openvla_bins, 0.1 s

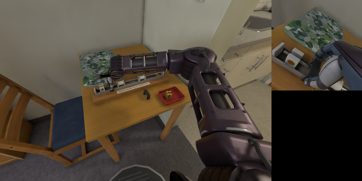R -137 -31 571, -16 71 68, -36 -69 63, 39, tips 13 11 105, 20 62 105, 6 62 105, -9 36 47, -18 36 43. Base. Head -15 47. Camera 1208, 0 -68 -73

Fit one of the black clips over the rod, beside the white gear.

128 128 127 128 128 128 140 128 126 128 128 130 128 128 130 128 128 128 128 128 128 128 128 128 128 128 128
